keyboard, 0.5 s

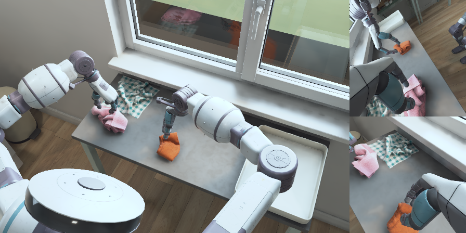R -90 1243 855, -30 84 -46, -3 47 88, 33, tips 22 31 154, 30 85 155, 6 85 154. L -361 1183 953, -23 97 8, -93 -24 29, 19, tips 21 -31 153, 23 -86 154, 9 -54 93. Base. Camera 1315, -3 80 60, 100 4 0

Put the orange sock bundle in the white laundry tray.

R> d26 r43 s16 i8 e2 l8 z27 thumb 0 -15 1 index 0 15 0 middle 0 15 1
